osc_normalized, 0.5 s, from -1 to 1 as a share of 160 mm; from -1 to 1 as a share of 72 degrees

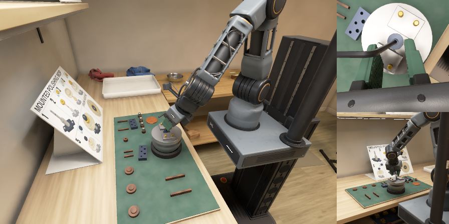R 416 60 149, 33 -41 -85, -78 -62 0, 32. Base. Camera 551 580 526, -20 -83 -52, -97 22 2

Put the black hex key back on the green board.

[-0.002, 0.006, -0.008, -0.019, -0.014, -0.097, 0.33, 0.000, 0.000, 0.000]
